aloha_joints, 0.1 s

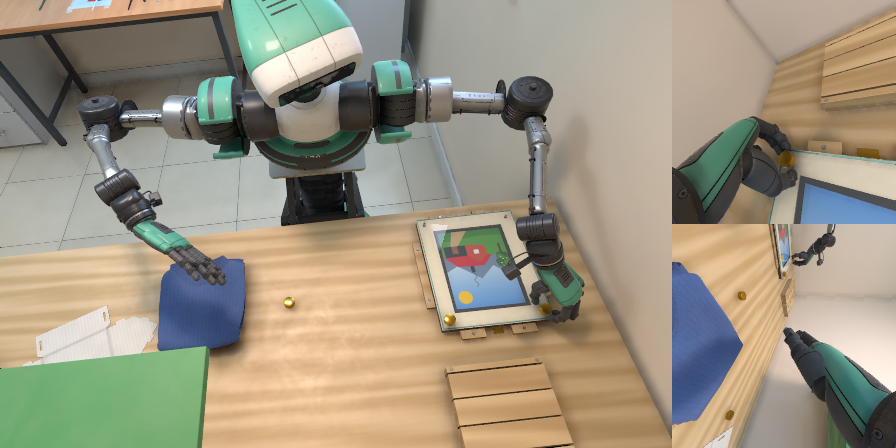R joints 110 103 -80 133 -75 41 110, 497 -293 190, 76 -12 -64, 17 99 1, 30, tips 55 104 74, 27 144 97, 5 153 102, -18 145 97, -40 123 85. L joints 126 85 -115 103 58 -66 64, 553 489 37, -1 0 -100, -79 -61 1, 30, tips 15 -25 124, 23 -69 125, 6 -69 125, -10 -40 64, -22 -40 57. Torso joints 134. Base. Camera 888 55 922, -57 -1 -82, 7 100 -6
[2.193, 1.476, -2.005, 1.798, 1.008, -1.153, 1.119, 0.31, 0.015, -0.025, 0.124, 0.023, -0.069, 0.125, 0.006, -0.069, 0.125, -0.010, -0.040, 0.064, -0.022, -0.040, 0.057, 1.918, 1.801, -1.396, 2.319, -1.306, 0.721, 1.926, 0.31, 0.055, 0.104, 0.074, 0.027, 0.144, 0.097, 0.005, 0.153, 0.102, -0.018, 0.145, 0.097, -0.040, 0.123, 0.085, 0.134, 0.000, 0.000, 0.000]

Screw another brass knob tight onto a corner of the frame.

[2.228, 1.308, -2.077, 1.728, 0.993, -1.438, 1.627, 0.31, 0.015, -0.025, 0.124, 0.024, -0.069, 0.125, 0.006, -0.069, 0.125, -0.010, -0.040, 0.066, -0.022, -0.039, 0.059, 1.918, 1.801, -1.396, 2.318, -1.305, 0.721, 1.925, 0.31, 0.055, 0.104, 0.074, 0.027, 0.144, 0.097, 0.005, 0.153, 0.102, -0.017, 0.144, 0.098, -0.040, 0.123, 0.085, 0.134, 0.000, 0.000, 0.000]
